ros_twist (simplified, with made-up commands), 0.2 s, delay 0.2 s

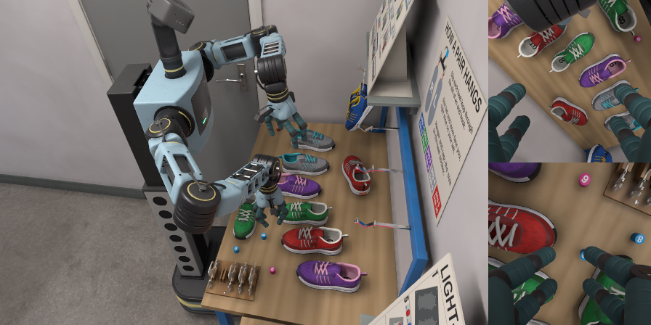R 341 -244 919, 2 -8 -100, -97 -26 0, 26, tips 19 -21 131, 19 21 131, -19 21 131, -19 -21 131. L 399 -133 1179, 15 1 -99, -70 70 -10, 85, tips 18 51 131, 19 -50 131, -19 -50 131, -19 50 131. Base. Camera 439 -954 1835, -16 72 -67, 99 11 -12

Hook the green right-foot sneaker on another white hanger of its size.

right_twist: {linear: {x: -0.002, y: 0.000, z: 0.001}, angular: {x: 0.00, y: 0.00, z: 0.00}}
right_gripper: {position: 0.026}
right_thumb: {thumb_x: 0.000, thumb_y: 0.000, thumb_z: 0.000}
right_index: {index_x: 0.000, index_y: 0.000, index_z: 0.000}
right_middle: {middle_x: 0.000, middle_y: 0.000, middle_z: 0.000}
right_ring: {ring_x: 0.000, ring_y: 0.000, ring_z: 0.000}
left_twist: {linear: {x: -0.002, y: 0.000, z: 0.001}, angular: {x: 0.00, y: 0.00, z: 0.00}}
left_gripper: {position: 0.085}
left_thumb: {thumb_x: 0.000, thumb_y: 0.000, thumb_z: 0.000}
left_index: {index_x: 0.000, index_y: 0.000, index_z: 0.000}
left_middle: {middle_x: 0.000, middle_y: 0.000, middle_z: 0.000}
left_ring: {ring_x: 0.000, ring_y: 0.000, ring_z: 0.000}
cmd_vel: {linear: {x: -0.030, y: -0.028}, angular: {z: -0.50}}
